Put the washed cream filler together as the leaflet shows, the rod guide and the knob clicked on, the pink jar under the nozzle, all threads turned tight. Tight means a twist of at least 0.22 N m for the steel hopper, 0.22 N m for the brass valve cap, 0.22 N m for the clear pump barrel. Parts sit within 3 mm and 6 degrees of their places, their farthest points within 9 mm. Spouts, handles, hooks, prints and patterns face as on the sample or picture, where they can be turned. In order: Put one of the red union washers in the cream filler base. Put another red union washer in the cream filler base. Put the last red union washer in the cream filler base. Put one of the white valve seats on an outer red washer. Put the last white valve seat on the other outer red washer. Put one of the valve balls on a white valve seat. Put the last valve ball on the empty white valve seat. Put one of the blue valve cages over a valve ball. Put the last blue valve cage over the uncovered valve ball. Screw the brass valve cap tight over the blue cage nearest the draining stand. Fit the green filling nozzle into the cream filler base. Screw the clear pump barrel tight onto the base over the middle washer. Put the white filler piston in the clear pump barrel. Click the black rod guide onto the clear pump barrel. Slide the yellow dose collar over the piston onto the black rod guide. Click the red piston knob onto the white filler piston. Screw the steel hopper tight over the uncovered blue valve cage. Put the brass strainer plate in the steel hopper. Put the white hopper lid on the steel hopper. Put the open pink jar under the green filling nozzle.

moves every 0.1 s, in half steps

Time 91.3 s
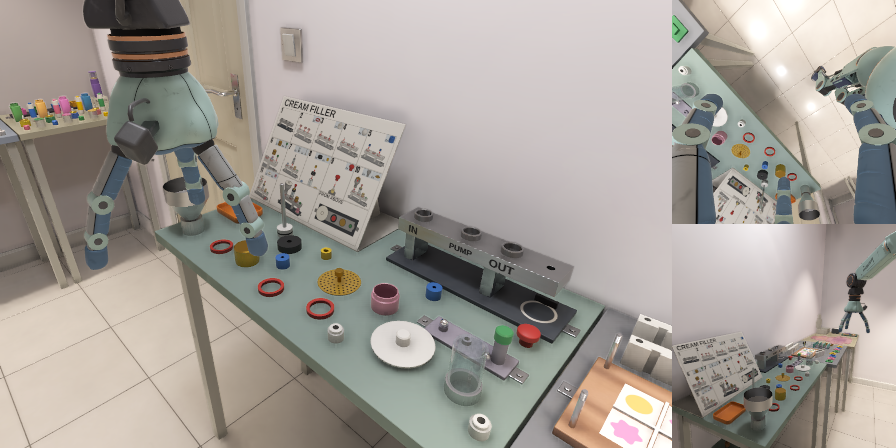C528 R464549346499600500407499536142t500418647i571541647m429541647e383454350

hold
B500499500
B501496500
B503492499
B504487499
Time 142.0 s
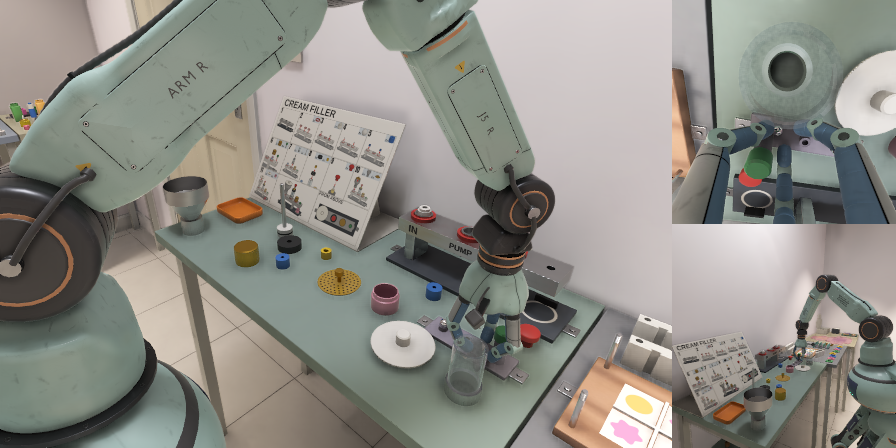C528 R557617376500600500455500590027t500479647i519510646m482511646e503486364

R506508501
R504508500
R504510500
R502510501
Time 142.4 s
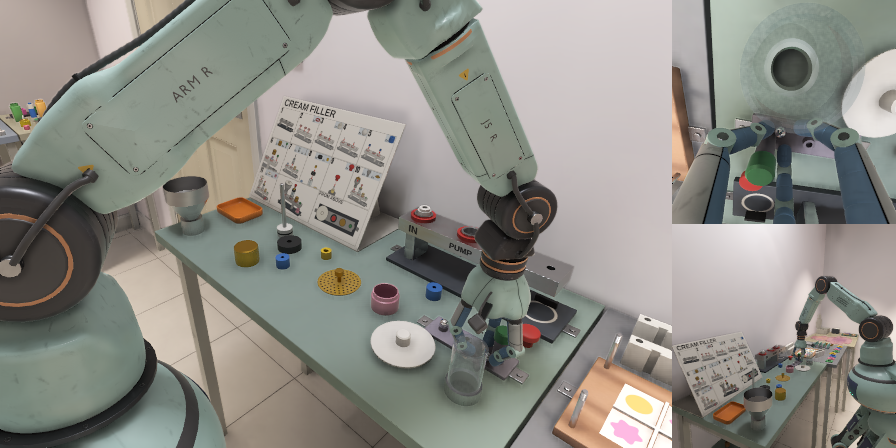C528 R558619376500600500455500590027t500479647i519510646m482511646e505488364

R502510501
R500510500
R500510500
R500510500
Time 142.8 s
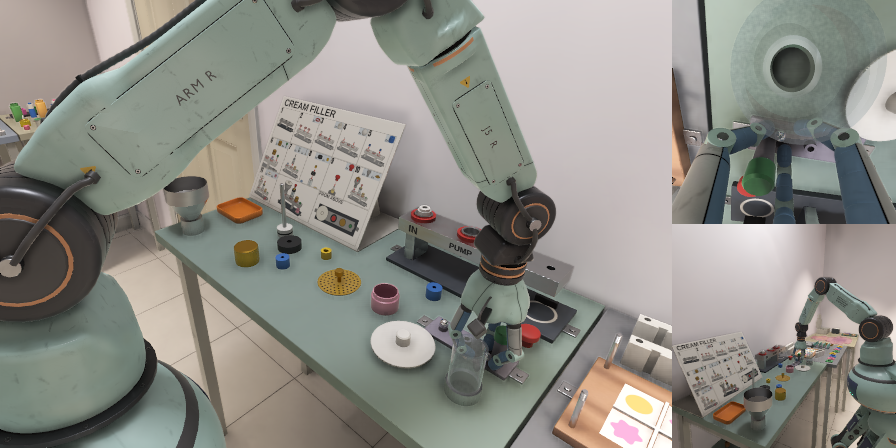C528 R558621376500600500455500590027t500479647i519510646m482511646e506489364

R500510500
R500500500
Rt500499500
hold
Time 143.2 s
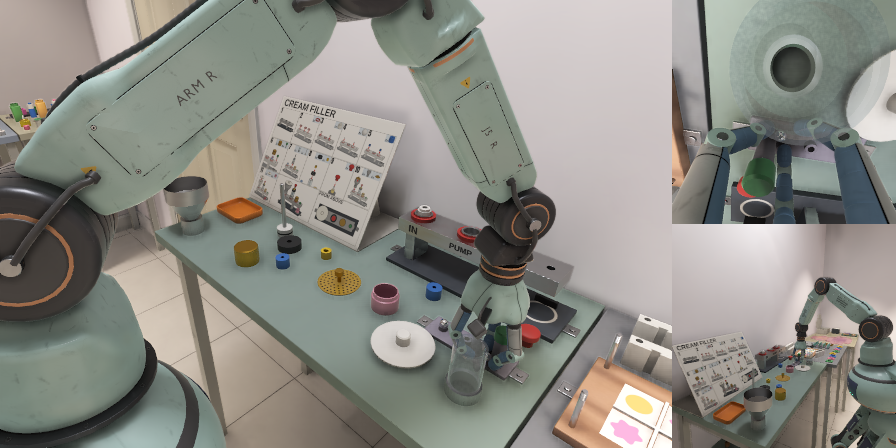C528 R558621376500600500455500590027t500478646i519510646m482511646e506489364

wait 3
Rt500505500i496498500m503498500
hold
Rm503497500
Rt500505500i496498500m504497500
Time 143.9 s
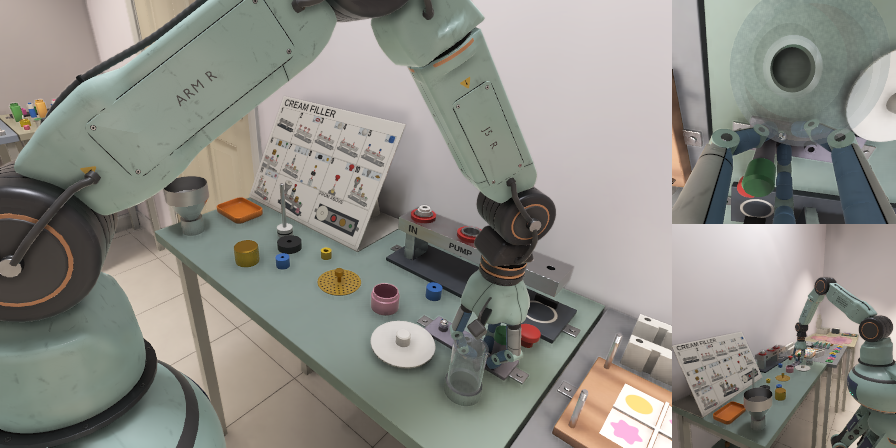C528 R558621376500600500456500590019t500483646i516509646m484509646e506489364

Ri496498500
Rt500501500i499500500m501500500
Rt500503498i496498498m505498498
Rm504498498
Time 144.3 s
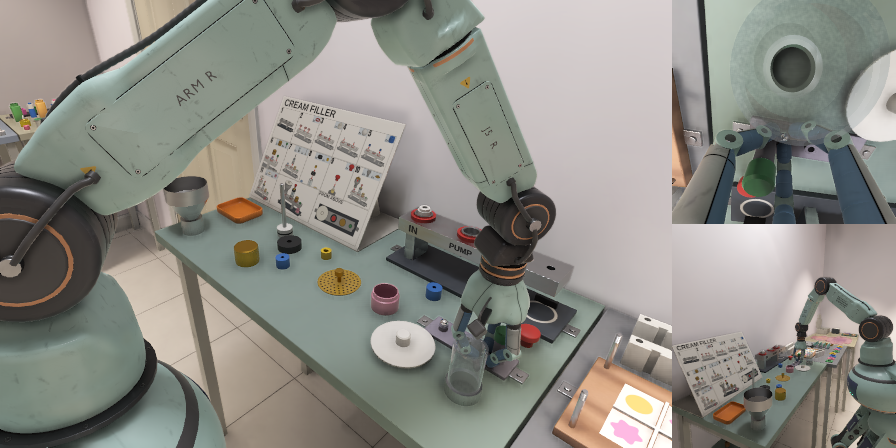C528 R558621376500600500456500590014t500486646i513507646m487508646e506489364

Rt500503499m504497498
hold
hold
R495488502
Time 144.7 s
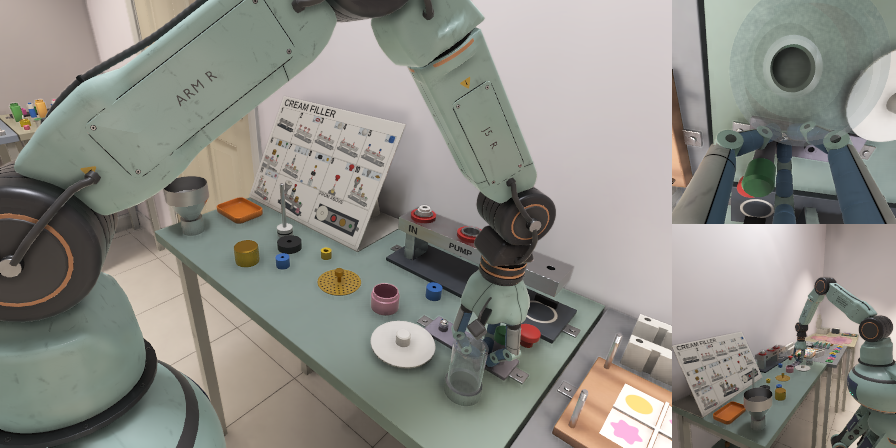C528 R558621376500600500456500590011t500487646i511506645m488507646e506489364

R490476502m502498499
R486460503
R486448503
R488436508
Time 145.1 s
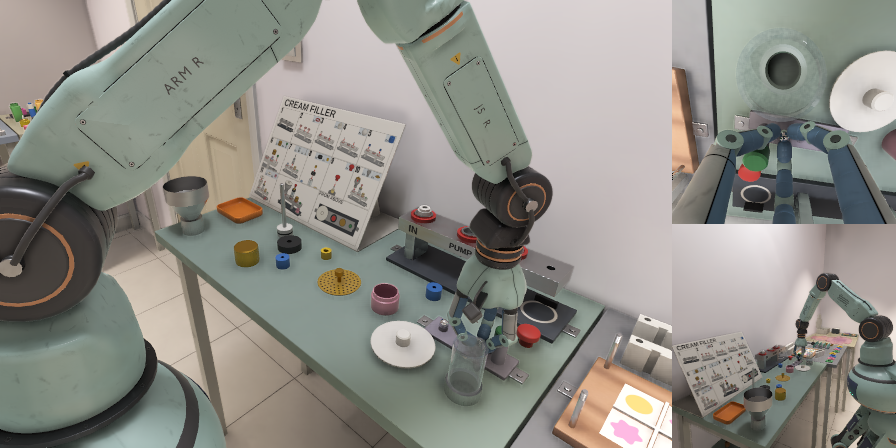C528 R556613377500600501456500590011t500487646i511506645m488507646e501483364

R495430515
R508424527499504502500i498499499m503497499
R519418541499510502500
R531424555500512500500t500503499i497498499m503497498
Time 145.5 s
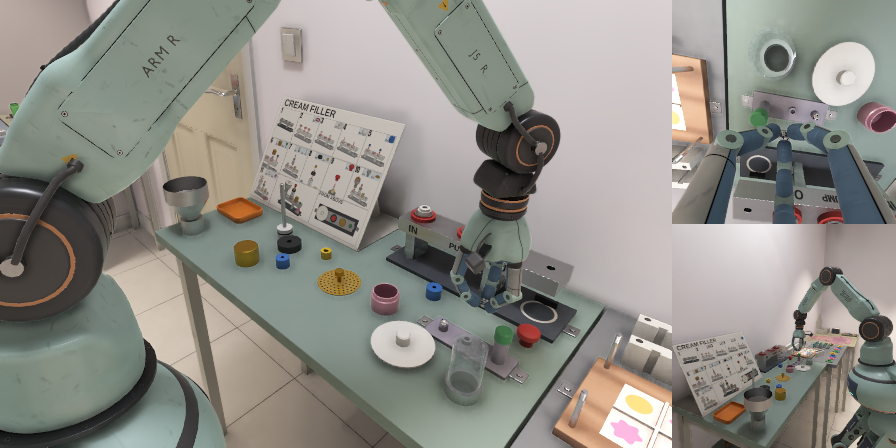C528 R557597383500600500459500591011t500487646i511506645m488507646e494476364

R539436565500512500500
R547448573502512501500i497498499
R548460575502510501500t500504498m503497498
R554470582500510500500t500503499i498499499m503497499
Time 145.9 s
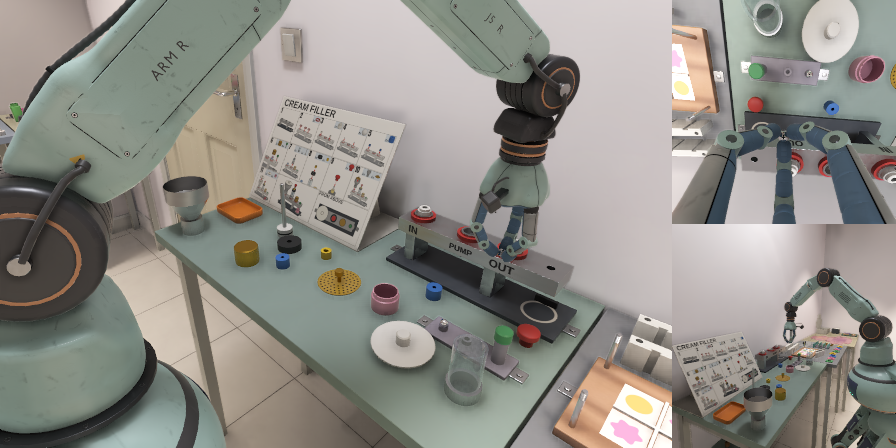C528 R567585398500600500467499594010t500487646i511506645m488507646e496480368

R553482579500512500500i499499499m502498499
R551498579501512498500i498499499m503497499
R545512567503510499500i497498499m503497498
R528520545t500503498m504497498
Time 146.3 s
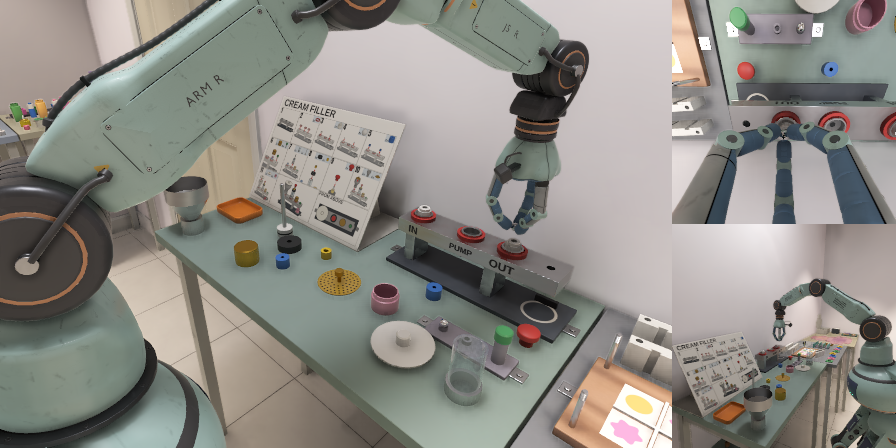C528 R577584414500600500475500597010t500487646i511506645m488507646e504494376

R515520522
R505512509501500498500i498499499m503497499
Rt500502499i499499499m502498499
R500500500
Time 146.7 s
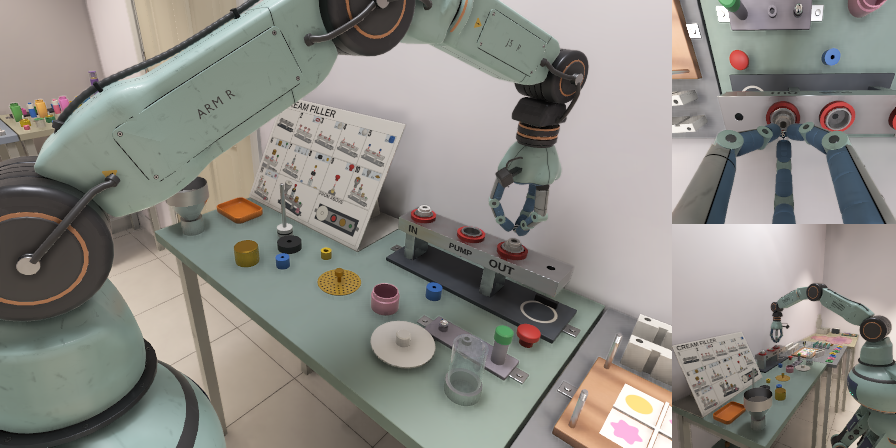C528 R579587417500600500475500597010t500487646i511506646m488507646e505499378

hold
R500502500
R500510500
R502520501
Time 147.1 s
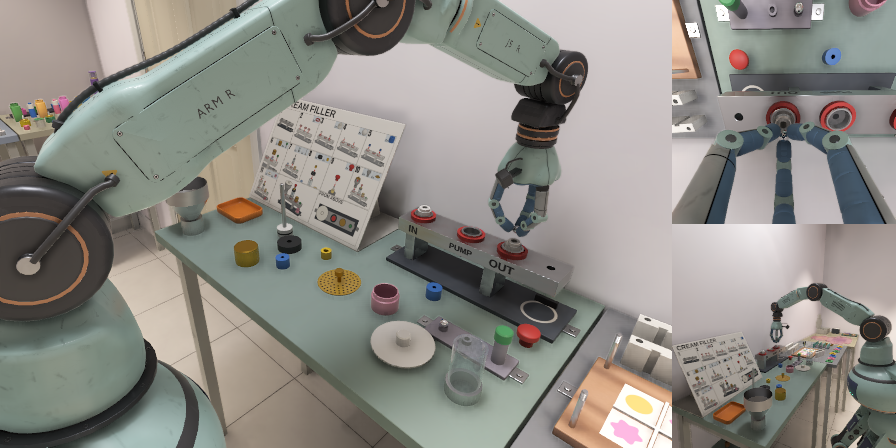C528 R579588417500600501475500597011t500487646i511506645m488507646e505499378

R502524501
R500520500
hold
hold
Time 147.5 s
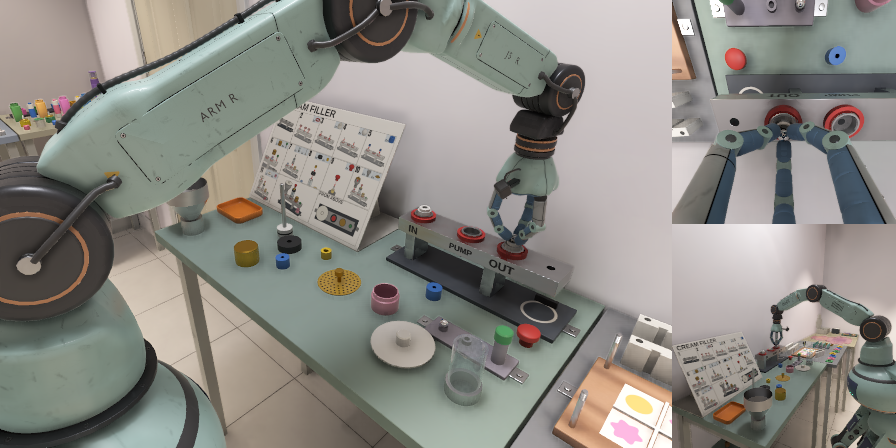C528 R579591417500600501475500597011t500487646i511506645m488507646e506500378

R500500500
hold
Rm502498499
Rt500501500i500499500m501499500
Rt500499500i501501500m499501500
Rt500497500i503502500m497502500
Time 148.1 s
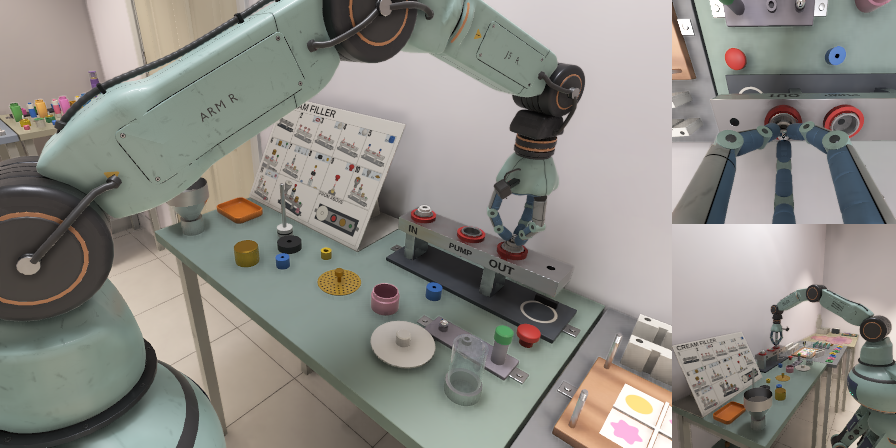C528 R579591417500600501475500597012t500486646i511506646m488507647e506500378

Rt500495500i504503500m496502500
Ri503502500
Rt500497500i503502501m497501500
Ri502501501m498501500
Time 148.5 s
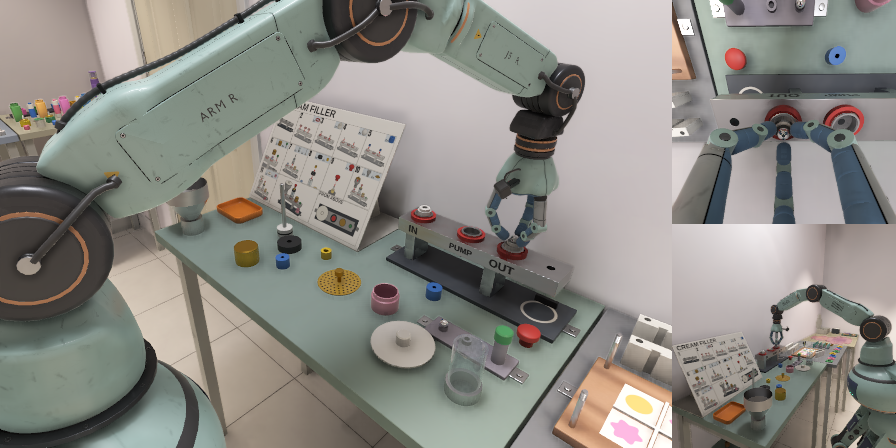C528 R579591417500600501475500597021t500481646i516509646m483509647e506500378

Rt500499500i502501501
R500490500
R495476496t500498500i502501500m499501500
R479466484
R459468469
